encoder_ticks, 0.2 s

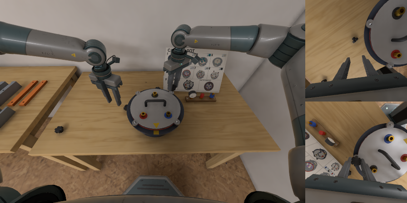R joints 101 27 -99 98 -81 85 -149, 612 -100 180, 0 0 -100, -63 78 0, 37. L joints 114 43 -118 121 -80 72 53, 510 212 160, -1 0 -100, -34 -94 0, 48. Torso joints 642. Base. Camera 134 3 604, 65 2 -76, 2 -100 0
3194,2353,923,3161,1122,3012,350,37,3347,2533,706,3429,1139,2867,2650,48,642,0,0,2048

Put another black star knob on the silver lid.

3194,2353,923,3161,1123,3012,350,27,3325,2504,722,3373,1139,2871,2365,51,642,0,0,2048
